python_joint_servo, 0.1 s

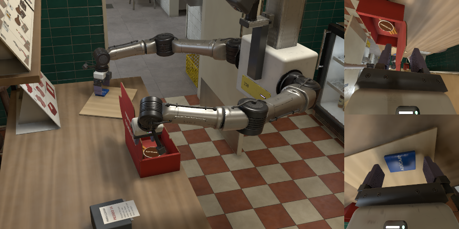R joints 82 54 -87 50 87 -82 -144, 609 -582 43, 4 -3 -100, -64 -77 0, 94. L joints 98 25 -90 46 122 -89 -73, 691 185 230, -6 -50 -86, 99 -12 0, 46. Torso joints 306. Base. Camera 1130 1274 1022, -38 -77 -51, -90 44 2
right.servo_j([1.431, 0.944, -1.526, 0.867, 1.521, -1.425, -2.519])
right.gripper.move(0.094)
left.servo_j([1.718, 0.429, -1.576, 0.804, 2.136, -1.555, -1.280])
left.gripper.move(0.046)
torso.move(0.306)
base.move(0.000, 0.000, 0.000)

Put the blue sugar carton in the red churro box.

right.servo_j([1.399, 0.933, -1.521, 0.850, 1.520, -1.397, -2.523])
right.gripper.move(0.063)
